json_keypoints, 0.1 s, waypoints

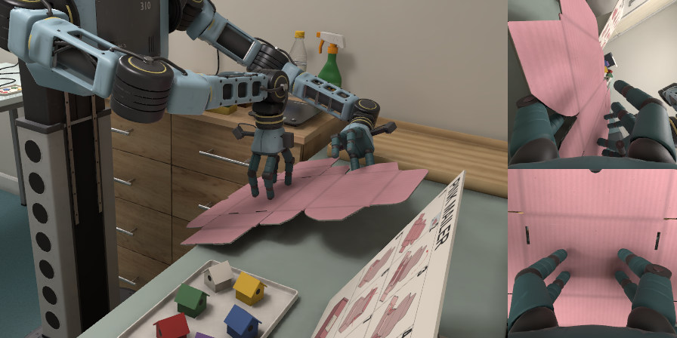R 448 69 837, 12 -1 -99, -1 100 -1, 69, tips 18 -42 131, 19 43 131, -19 43 131, -19 -42 131. L 592 155 894, 21 -95 -23, -46 -30 83, 58, tips 19 37 131, 19 -37 131, -19 -37 131, -19 37 131. Base. Camera 903 -867 1313, -44 81 -39, 87 49 5
{"right": {"points": [433.2, 70.2, 956.5, 448.1, 24.8, 837.7, 447.1, 114.1, 837.1], "thumb": [18.4, -42.4, 131.1], "index": [18.6, 43.1, 131.4], "middle": [-18.6, 42.5, 131.0], "ring": [-18.6, -42.5, 130.9]}, "left": {"points": [566.8, 269.4, 921.5, 574.4, 143.5, 926.7, 610.4, 167.3, 861.6], "thumb": [18.6, 37.2, 131.3], "index": [18.6, -37.1, 131.2], "middle": [-18.6, -36.9, 131.1], "ring": [-18.6, 37.1, 131.2]}, "base": [0.0, 0.0, 0.000]}

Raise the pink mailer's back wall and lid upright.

{"right": {"points": [448.5, 73.8, 929.9, 450.3, 29.3, 809.9, 449.0, 118.5, 810.0], "thumb": [18.4, -42.2, 131.1], "index": [18.6, 43.1, 130.9], "middle": [-18.6, 43.2, 130.8], "ring": [-18.6, -43.2, 130.8]}, "left": {"points": [565.3, 269.7, 921.0, 571.8, 143.8, 926.6, 609.6, 167.2, 862.3], "thumb": [18.6, 37.3, 131.3], "index": [18.6, -37.0, 131.2], "middle": [-18.6, -37.0, 131.2], "ring": [-18.6, 35.9, 131.4]}, "base": [-0.2, 0.6, 0.000]}
